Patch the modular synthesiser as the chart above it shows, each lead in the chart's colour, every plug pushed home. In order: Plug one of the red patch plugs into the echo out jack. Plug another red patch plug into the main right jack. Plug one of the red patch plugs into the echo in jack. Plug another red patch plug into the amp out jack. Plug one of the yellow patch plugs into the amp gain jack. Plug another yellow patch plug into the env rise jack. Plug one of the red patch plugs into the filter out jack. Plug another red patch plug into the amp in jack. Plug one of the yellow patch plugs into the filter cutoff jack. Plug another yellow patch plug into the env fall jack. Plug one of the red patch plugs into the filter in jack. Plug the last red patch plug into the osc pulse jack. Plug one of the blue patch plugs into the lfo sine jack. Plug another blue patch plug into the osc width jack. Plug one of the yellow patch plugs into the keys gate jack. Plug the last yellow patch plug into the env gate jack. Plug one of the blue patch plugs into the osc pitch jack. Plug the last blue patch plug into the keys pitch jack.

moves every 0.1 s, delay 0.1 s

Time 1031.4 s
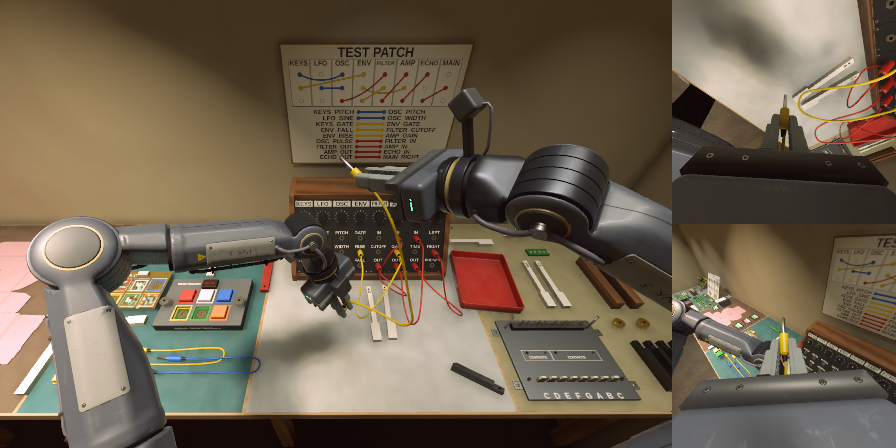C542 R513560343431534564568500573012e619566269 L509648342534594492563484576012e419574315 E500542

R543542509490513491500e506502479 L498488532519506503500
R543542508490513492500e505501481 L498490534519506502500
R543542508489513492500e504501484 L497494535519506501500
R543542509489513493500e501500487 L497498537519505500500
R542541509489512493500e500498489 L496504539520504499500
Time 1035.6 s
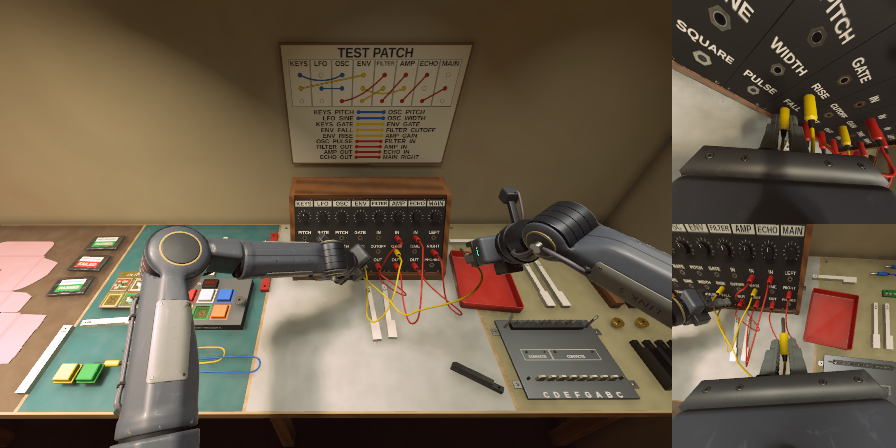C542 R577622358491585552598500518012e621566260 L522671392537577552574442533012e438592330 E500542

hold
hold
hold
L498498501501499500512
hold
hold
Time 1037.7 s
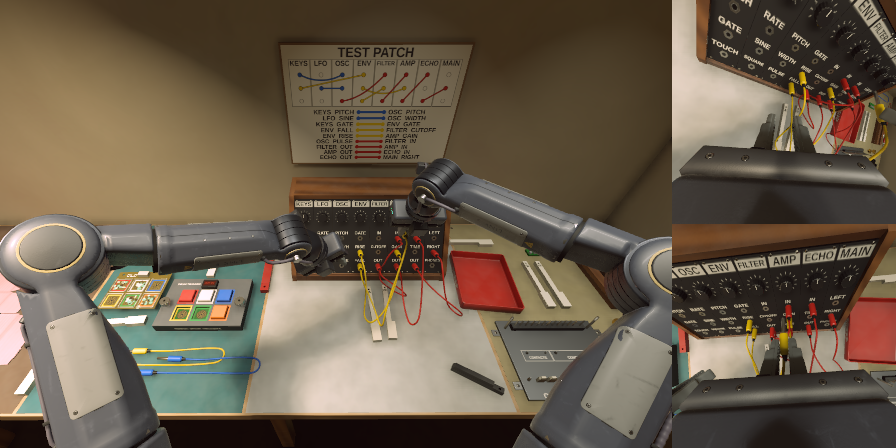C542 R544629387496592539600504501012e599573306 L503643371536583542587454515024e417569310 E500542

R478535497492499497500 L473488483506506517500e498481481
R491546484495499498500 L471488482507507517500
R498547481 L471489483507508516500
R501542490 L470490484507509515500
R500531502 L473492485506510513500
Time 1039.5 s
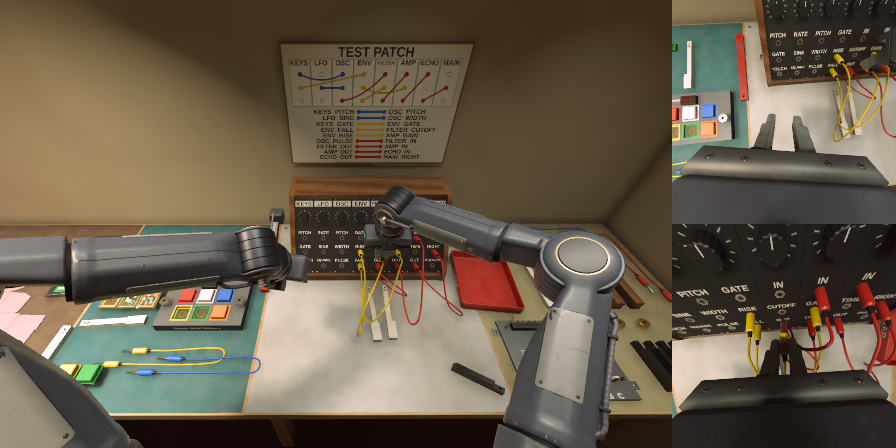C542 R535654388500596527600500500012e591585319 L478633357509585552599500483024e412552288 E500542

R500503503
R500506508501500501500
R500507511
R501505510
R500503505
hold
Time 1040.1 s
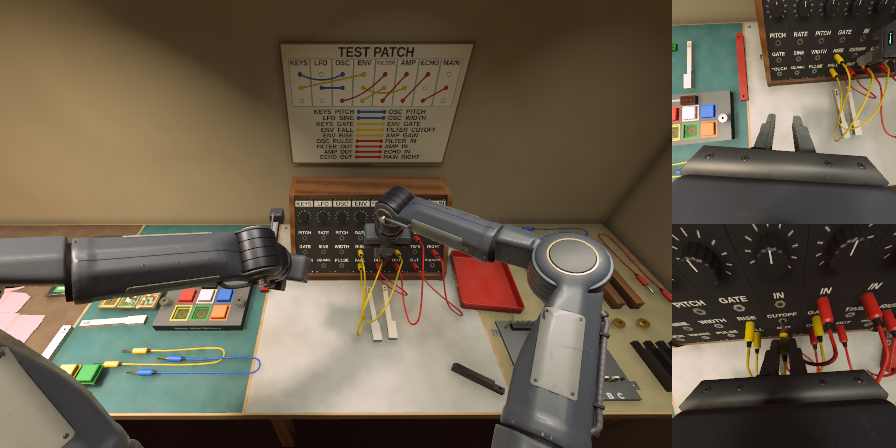C542 R535657392499596527600501500012e589588321 L478633357509585552599500483024e412552288 E500542

hold
R500503506
R500507513
R500509518
R500510518
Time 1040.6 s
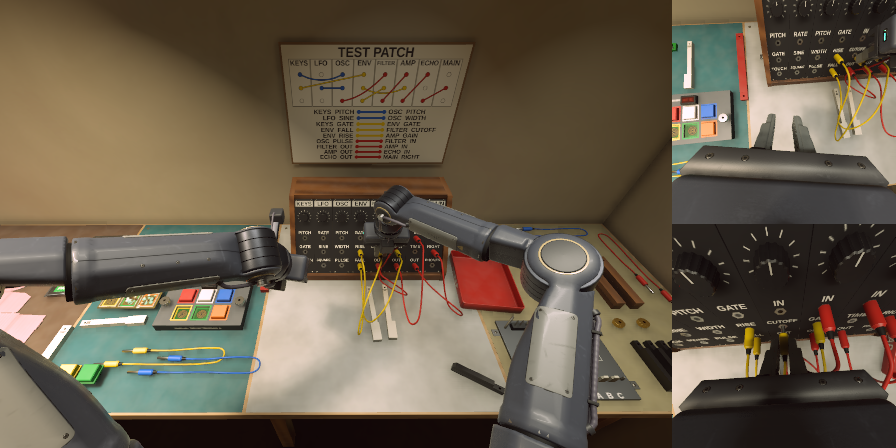C542 R534658395499596526600501500012e588590323 L478633357509585553599500483024e412552288 E500542

R500508513
R500505508
R501503504503500500500
R501500500
R501500499
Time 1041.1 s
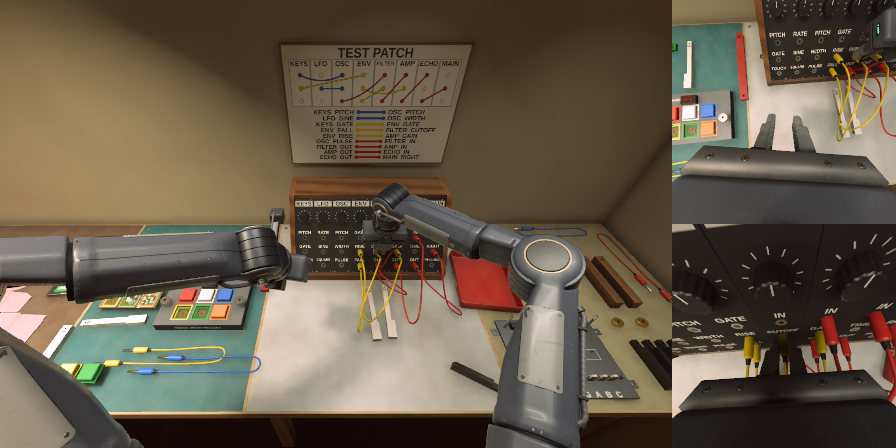C542 R534660398500597525600500500012e585592325 L478633358509585553599500483024e412553289 E500542

hold
hold
hold
R500500500501500500512
hold
hold
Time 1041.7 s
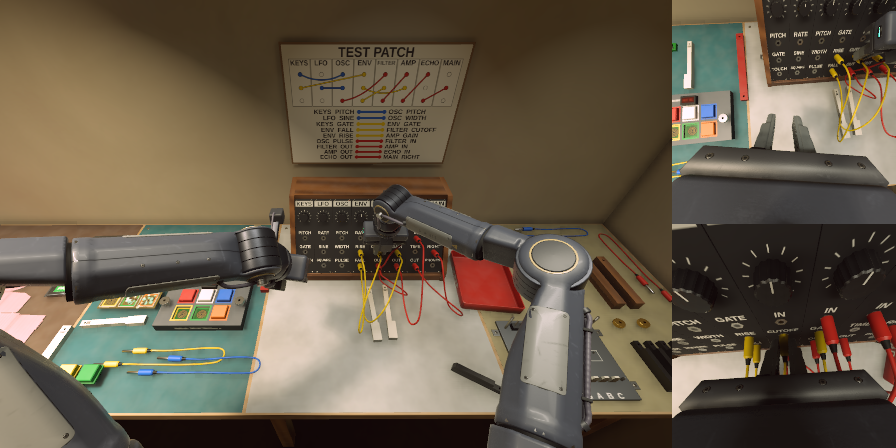C542 R535660397500596527600500500012e586591324 L478633357509585552599500483024e412552288 E500542

hold
hold
hold
R500497498
R500484495e503497498
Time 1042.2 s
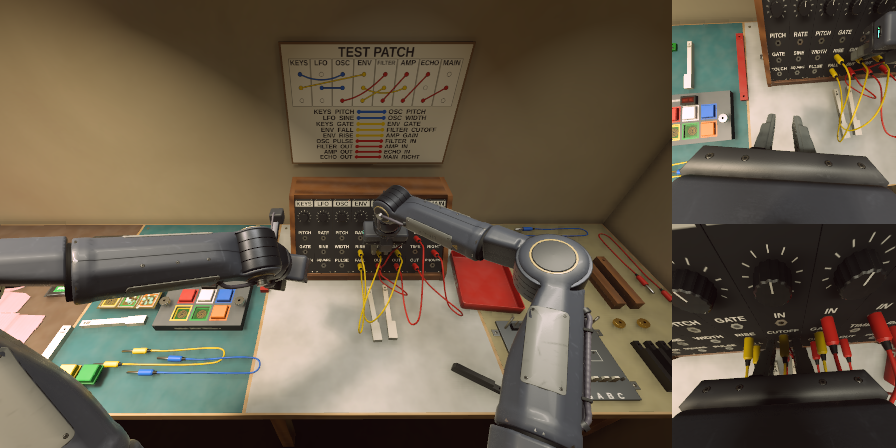C542 R535660397500596527600500500024e586591323 L478633357509585552599500483024e412552288 E500542

R500470491e504488494
R501459487500500501500
R502454483499500502500
R505453479500499504500
R509456475502498504500
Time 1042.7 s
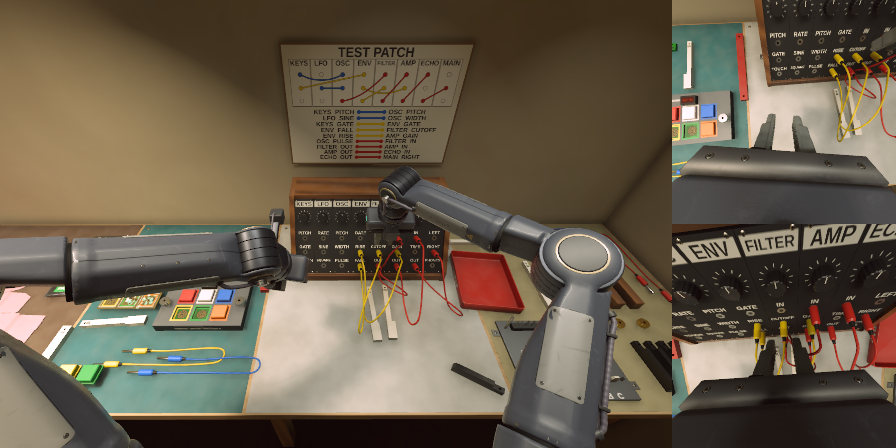C542 R535643391498596527600502500024e589583319 L478634357509585552599500483024e412552288 E500542

R514462469505497502500
R516468465508496499500
R516475460510495497500e526475458
R515481456510495497500
R512487453508495498500
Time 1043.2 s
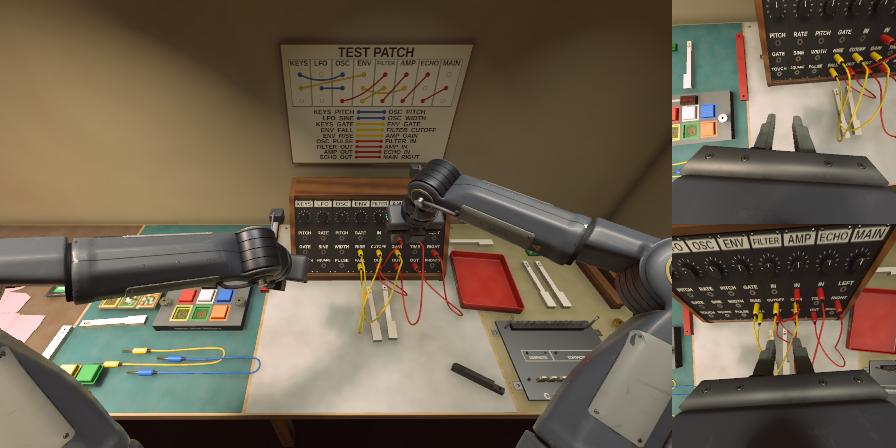C542 R542625374495592539600502508024e602569301 L478634357509585552599500483024e412552288 E500542

R510490451507495500500
R508493452506496501500e513480447
R507496454506496501500e510483447
R505498460505496501500e507488453
R503499468504497501500e506495464
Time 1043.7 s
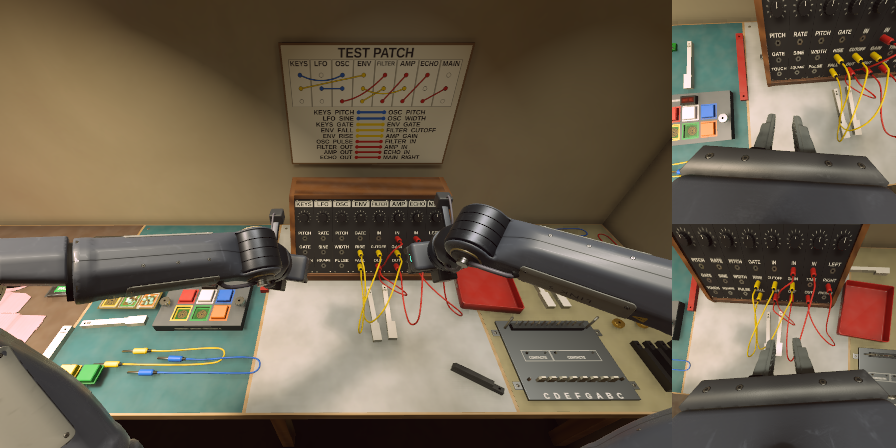C542 R547622350492586550599500516024e610557273 L478634357509585552599500483024e412553288 E500542

R502499481
R501499493501500500500
hold
hold
hold
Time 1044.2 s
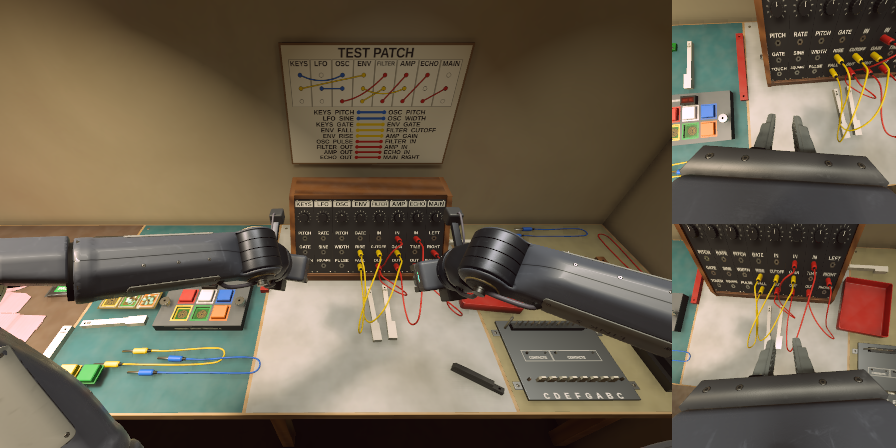C542 R548622344491585553598500517024e611555263 L478634357509585552599500483024e412553288 E500542

B501495500
B504487500
B507477500
B509468500
B512460500
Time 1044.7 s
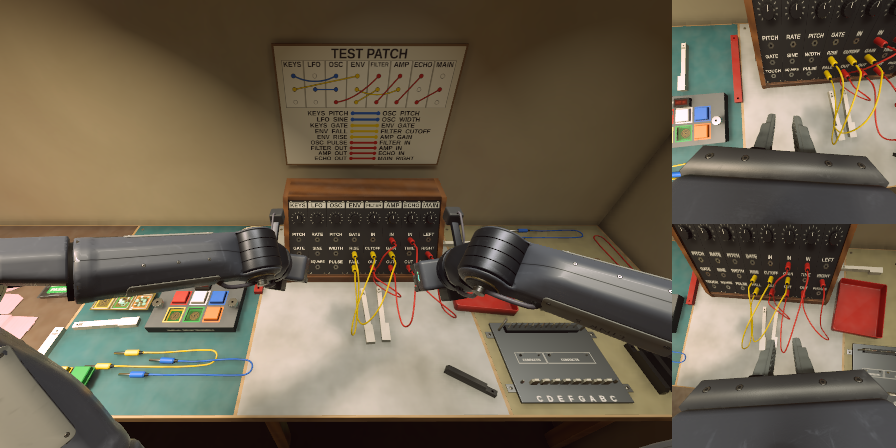C542 R548622344491585553598500517024e610555262 L478634357509585553599500483024e411553288 E500542

B514453500
B516445500
B517440501
B519436501
B520433500
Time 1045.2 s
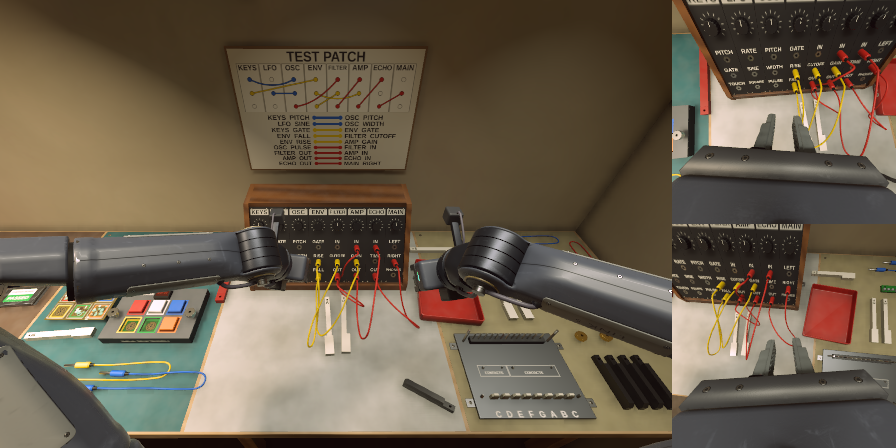C542 R548622344491585553598500517024e608556262 L478634357509585552599500483024e409553288 E500542

B521430500
B520432500
B519434500
B518436500
B518440501
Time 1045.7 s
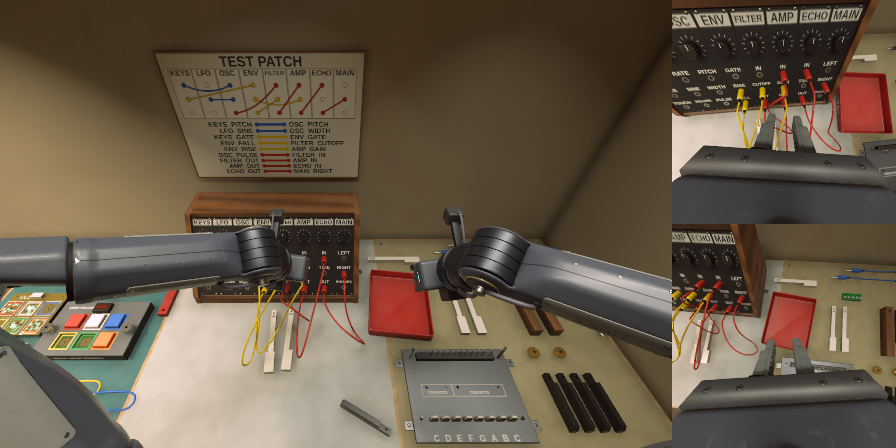C542 R548622344491585553598500517024e608556262 L478634357509585552599500483024e408553287 E500542

B517443501
B515449500
B512457500
B510465500
B508474500
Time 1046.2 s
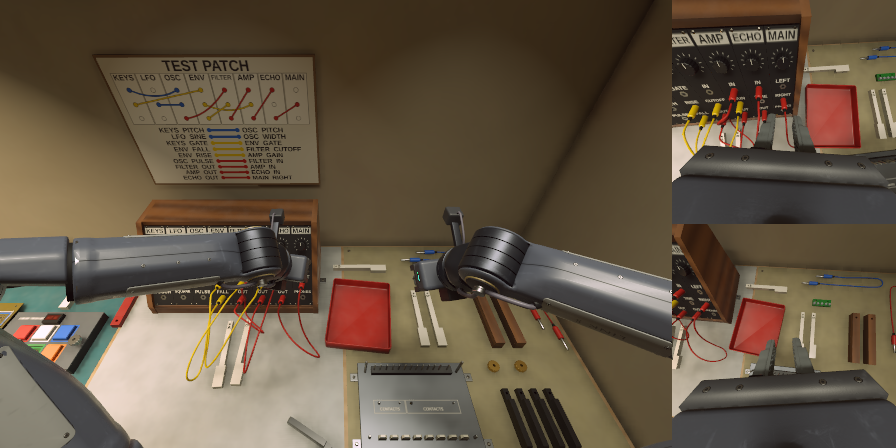C542 R548622344490585553598500517024e609556262 L478634357509585552599500483024e409553288 E500542

B505484500
hold
hold
hold
R506503501501506500500 B500499500
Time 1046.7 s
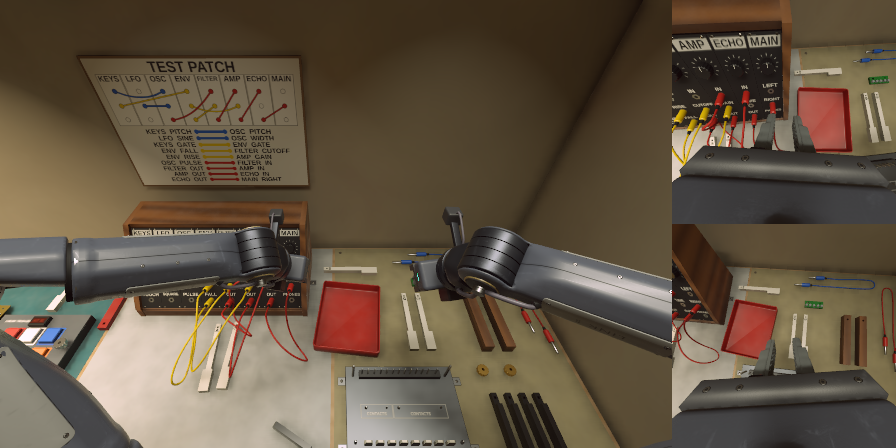C542 R548621344491585553598500517024e611555263 L478634357509585553599500483024e412553288 E500542

R513507503501512500500
R516508504501516500500
R516508504501519500500
R516508504501520500500
R517509504501520499500
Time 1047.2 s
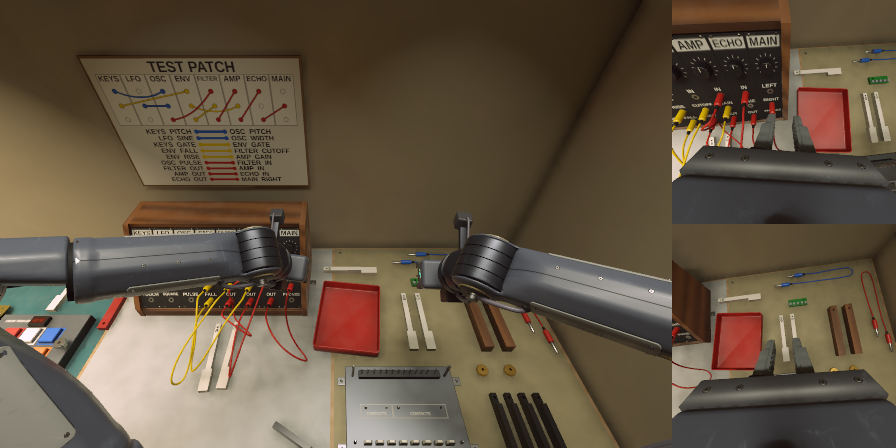C542 R555626346504584554600500492024e605550262 L478634357509585553599500483024e412553288 E500542

R517509504500520499500
R516508504500519499500
R515508504500519499500e503508524
R515508504500520499500e504511526
R516508504500520499500
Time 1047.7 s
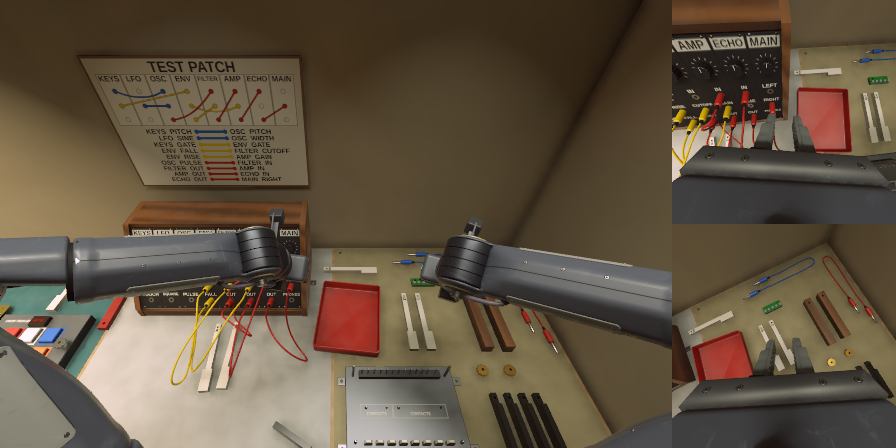C542 R563630348524583550591499458024e602549270 L478634357509585553599500483024e412553288 E500542

R516508504499520499500
R516508504499520499500
R516509504500520499500
R517509504500519499500
R517509504500520499500
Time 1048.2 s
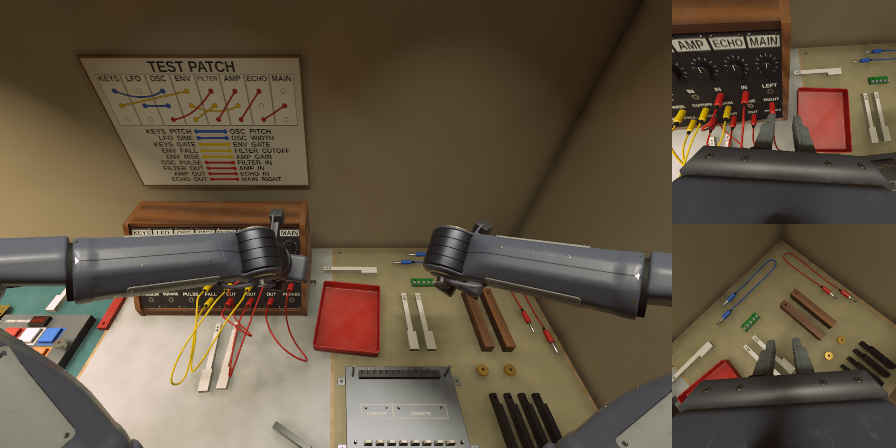C542 R572635351541583537570497428024e602554282 L478634357509585553599500483024e412553288 E500542

R518509505501520499500
R519510505501520499500e501514520
R520510505501520498500e502515519
R520511505501520498503e501515519
R520511506501519498500
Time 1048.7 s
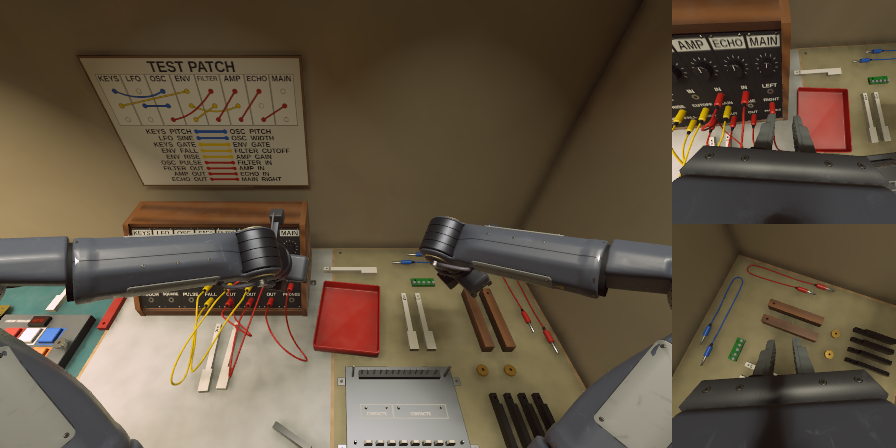C542 R582641354554582520540497408024e602560291 L478634357509585553599500483024e412552288 E500542

R521511506501519498500
R522511507501519497500
R523512507501519497500
R523512507501519497500
R523512507501520497500
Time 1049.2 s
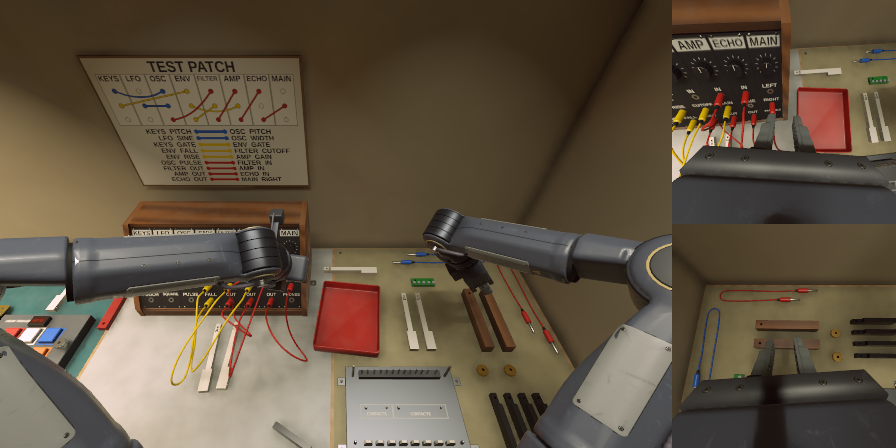C542 R593647358561579501505497400027e602568300 L478634357509585553599500483024e412553288 E500542

R523512507501519496503
R522512507501519496504
R522511507501519496500e499523517
R521511508500519497500
R522511507500519497500
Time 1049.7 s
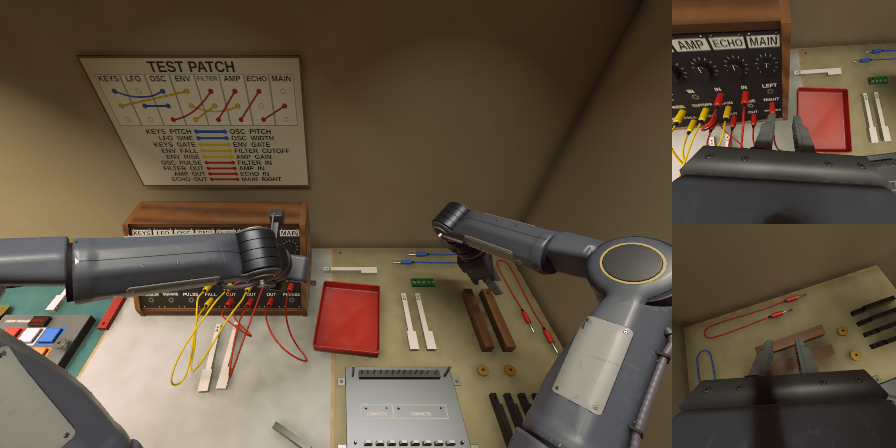C542 R605654362562575480470499405031e601578309 L478634357509585553599500483024e412553288 E500542

R521510507500519497503
R521510507500520497500
R519510507499519498500
R520510507499519498500
R520511506499519498500
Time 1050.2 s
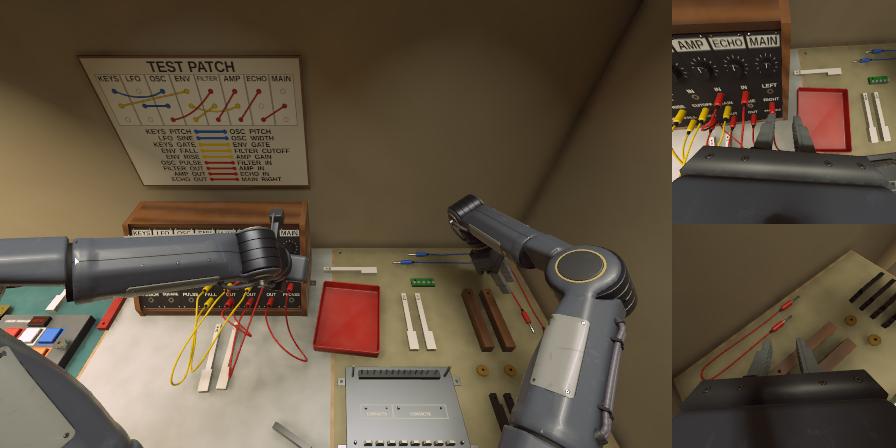C542 R616660367554573457439500421034e598591317 L478634357509585553599500483024e412552288 E500542

R522518501499519498500
R523526496500517499503
R521529490500510499500
R515527487500505499500
R507516491
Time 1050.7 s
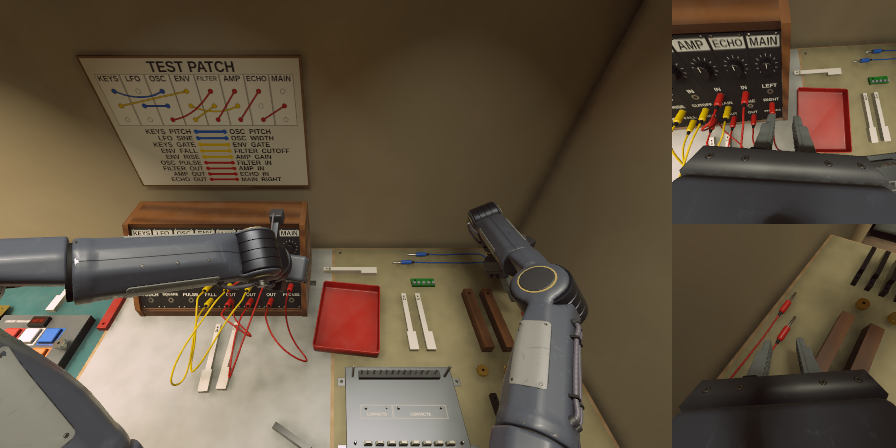C542 R626670366542571443420500440034e594608323 L478634357509585552599500483024e412552288 E500542

R502506496
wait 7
R499499499
hold
hold
R502505493500501501500
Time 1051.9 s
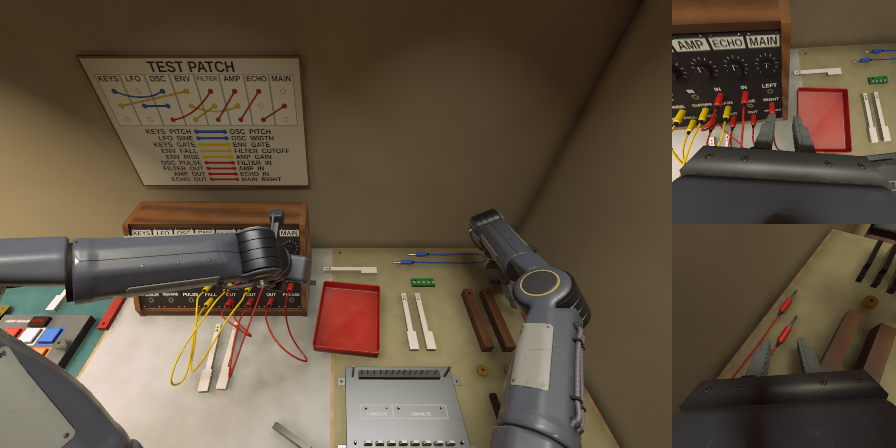C542 R628675364542571443419500441037e595610323 L478634357509585552599500483024e412552288 E500542

R506510487500502501500
R509513485
R507513487
R506512489
R505510491
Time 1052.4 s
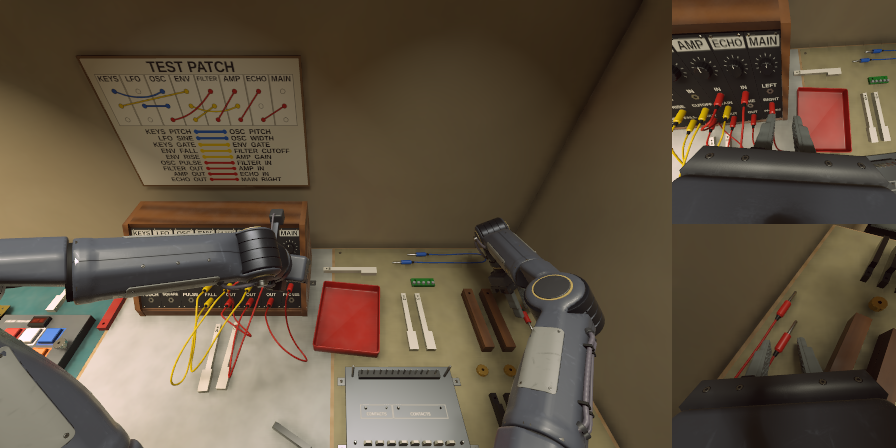C542 R631680359540571442418500443037e600611320 L478634357509585552599500483024e412552288 E500542

R503505494
hold
hold
R499499500500500500463
hold
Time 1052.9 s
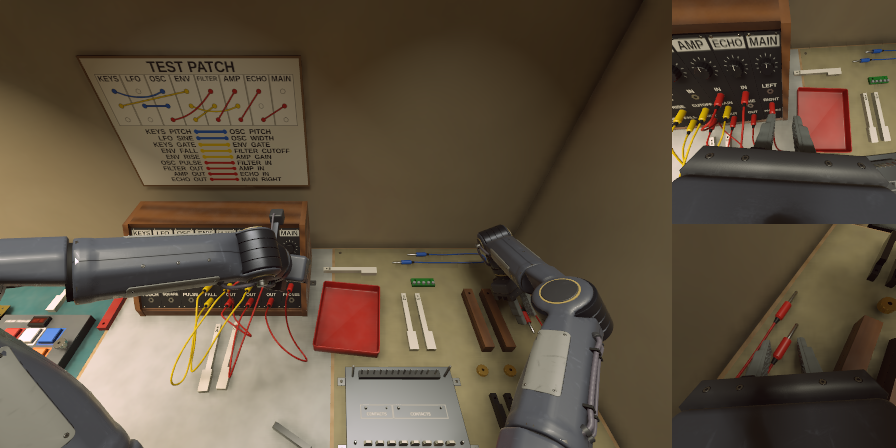C542 R633683357540571442418500443037e602611319 L478634357509585552599500483024e412552288 E500542

hold
hold
hold
hold
hold
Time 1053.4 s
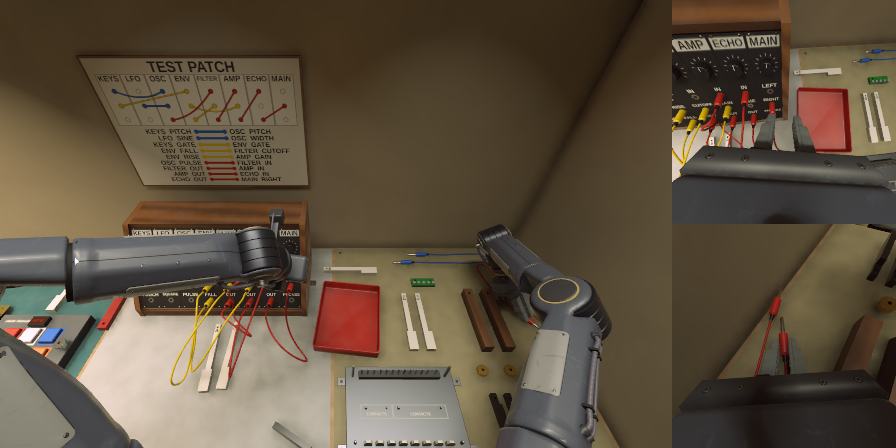C542 R632683357540571442418500443012e602611319 L478634357509585552599500483024e412552288 E500542

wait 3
R499483500
R498468501501498500500
R498462503502492501500
R499468503503485502500
R500473505504482503500
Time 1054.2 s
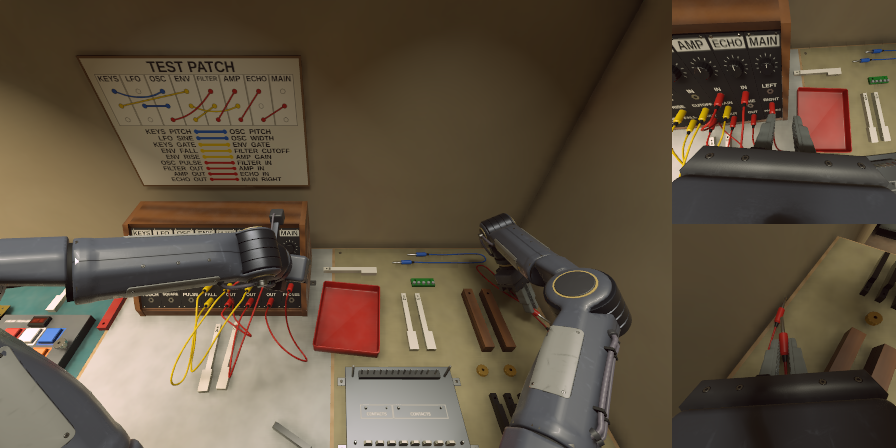C542 R632672358544572447423500437012e603604317 L478634357509585552599500483024e412552288 E500542

R500479506505481504500
R499482507506481504500
R498483508506482505500
R494483508505482505500
R491485508505482506500
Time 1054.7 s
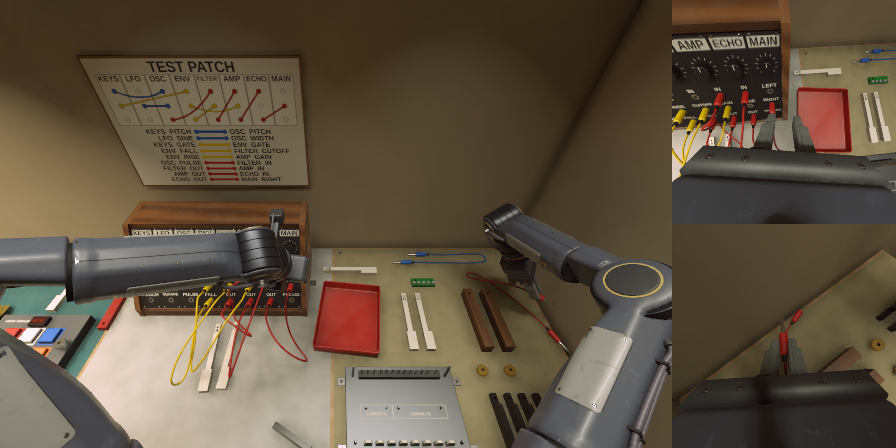C542 R632661363552580470448502414012e608588308 L478634357509585552599500483024e412553288 E500542

R490485508505481506500
R490485506504482506500e508486482
R489485506503482507500
R490485507503482507500
R490485507503482507500
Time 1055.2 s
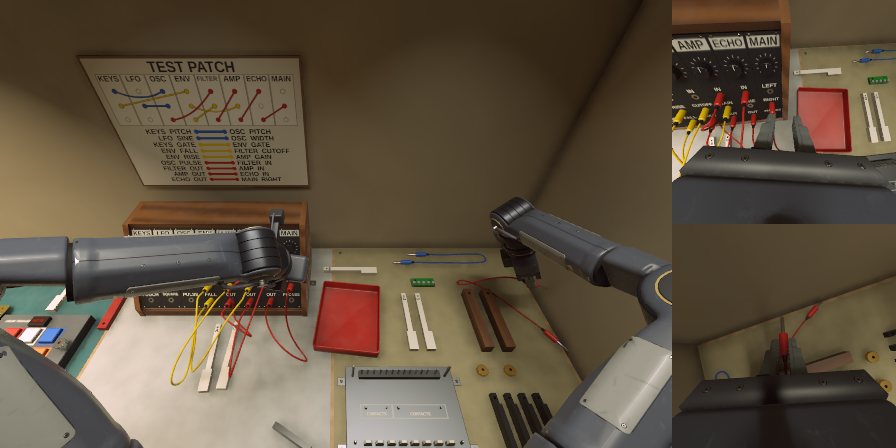C542 R627655366550586491476504403012e612579298 L478634357509585552599500483024e412553288 E500542

R489485506502481507500
R490485505501481507500
R490484505501481507500
R490483505500481507500
R490484504499482507500
